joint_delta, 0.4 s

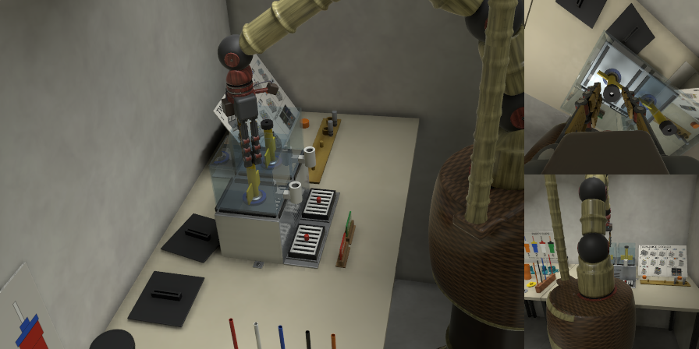R joints -45 20 26 78 0 56 -31, 479 457 301, 0 1 -100, 97 -24 0, 43. Torso joints 341. Base. Camera -666 1104 1164, 70 -42 -58, -57 -82 -10

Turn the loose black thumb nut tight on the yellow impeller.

R499501500498498502001500 B500500500
